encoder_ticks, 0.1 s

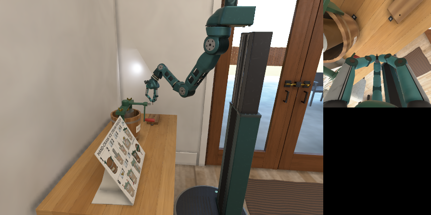R joints 45 27 94 34 -97 132, 454 -284 274, 0 -1 -100, -97 -25 0, 8, tips 0 -13 151, 11 6 152, -11 6 152. Torso joints 770. Base. Camera 294 1113 710, 6 -94 -33, -100 -7 1
2555,2358,3122,2431,947,3553,8,0,-13,151,11,6,152,-11,6,152,770,0,0,2048

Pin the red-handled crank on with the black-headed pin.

2555,2355,3117,2430,953,3549,0,0,-2,146,-5,-3,142,6,-2,142,795,0,0,2048
